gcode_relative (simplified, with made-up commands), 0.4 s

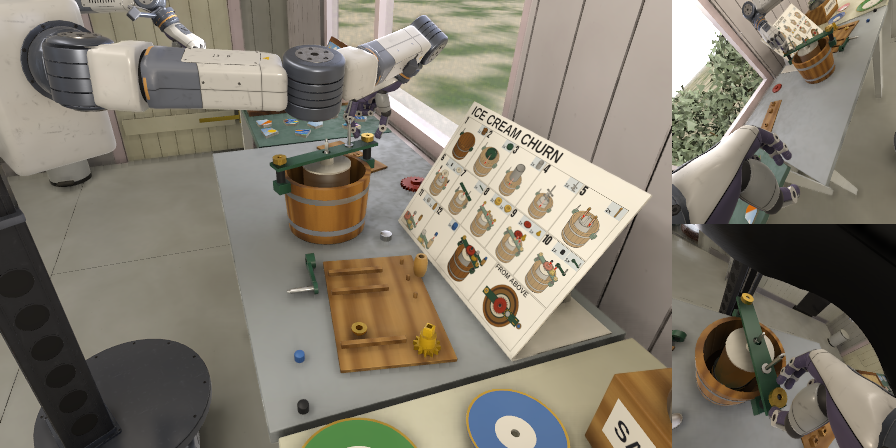R 579 -350 975, 0 0 -100, -53 85 0, 32, tips 15 24 124, 24 71 125, 7 72 125, -10 40 66, -21 39 59. L 488 239 1012, 0 0 -100, -45 89 0, 35, tips 15 -22 125, 24 -72 126, 6 -71 125, -10 -40 66, -21 -39 60. Base. Camera -160 -980 1341, 60 60 -53, 70 -71 0

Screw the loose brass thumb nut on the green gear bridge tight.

T1 G91 G1 X0.2 Y-0.3 Z-5.1 A0.0 B0.0 C0.0 S6.5
T1 M100 (thumb) 0.0 2.2 0.6
T1 M100 (index) 0.9 -2.2 0.2
T1 M100 (middle) 0.0 -2.8 0.0
T1 M100 (ring) 0.0 -0.3 0.3
T1 M100 (little) -0.2 0.5 1.3
T2 G91 G1 X0.0 Y0.0 Z0.0 A0.0 B0.0 C0.0 S34.5
